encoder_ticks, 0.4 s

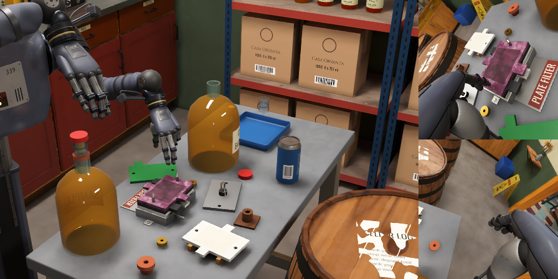R joints 116 13 -80 96 -100 98 -99, 494 34 459, 0 0 -100, 100 0 0, 96, tips 15 -12 123, 21 106 124, 4 106 125, -13 107 122, -28 104 102. L joints -39 26 45 138 60 -76 -21, 286 390 112, 2 2 -100, -96 27 -1, 96, tips 15 12 123, 24 -106 124, 7 -106 126, -10 -39 64, -21 -39 58. Torso joints 817. Camera 1517 -562 987, -65 60 -47, 68 73 0
3366,2199,1138,3143,909,3168,924,96,15,-12,123,21,106,124,4,106,125,-13,107,122,-28,104,102,1601,2346,2558,3618,2733,1178,1806,96,15,12,123,24,-106,124,7,-106,126,-10,-39,64,-21,-39,58,817

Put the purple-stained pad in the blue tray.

3365,2200,1138,3143,909,3168,924,96,15,-12,123,21,106,124,4,106,125,-13,107,122,-28,104,102,1818,2355,2295,3631,2424,1092,2112,96,15,11,124,24,-105,124,7,-106,126,-10,-40,66,-21,-39,60,818
